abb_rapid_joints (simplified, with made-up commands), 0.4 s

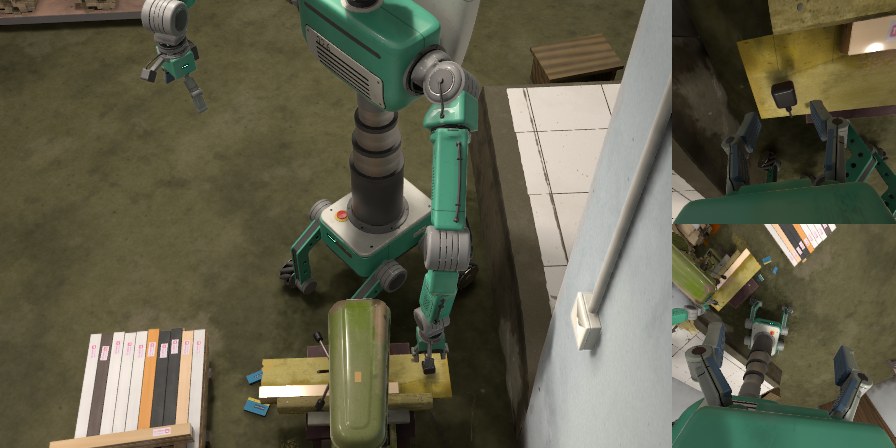R joints 152 -7 28 78 -7 -75 30, 507 -68 1137, 0 0 -100, 0 -100 0, 116. L joints 50 39 32 70 27 9 -19, 216 468 342, -4 -2 -100, 83 -56 -2, 62. Torso joints 255. Base. Camera 1057 1236 2330, -37 -51 -77, -77 63 -5
T_ROB_R: MoveAbsJ [152.4,-6.6,27.8,77.6,-7.5,-75.0,29.6], v10, fine, tool0;
T_ROB_R: g_MoveTo 116.0;
T_ROB_L: MoveAbsJ [49.9,38.8,31.6,69.9,26.7,9.2,-18.8], v10, fine, tool0;
T_ROB_L: g_MoveTo 62.0;
Set_torso [255.2];
Set_base [0.0,0.0,0.0];

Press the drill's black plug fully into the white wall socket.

T_ROB_L: MoveAbsJ [46.2,37.8,34.2,64.9,26.3,6.3,-18.0], v50, fine, tool0;
